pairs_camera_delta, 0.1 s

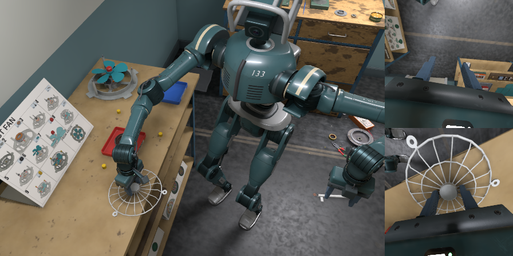R -223 224 1181, 2 66 75, -44 68 -59, 49. L 454 218 955, 2 66 75, 92 29 -27, 60. Base. Camera 1065, -2 -66 -75

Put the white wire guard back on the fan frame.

R: position x=+0 y=+0 z=+0 grip=-40 | L: position x=+0 y=+0 z=+0 | base forward=+0 left=+0 turn_left=+0.0
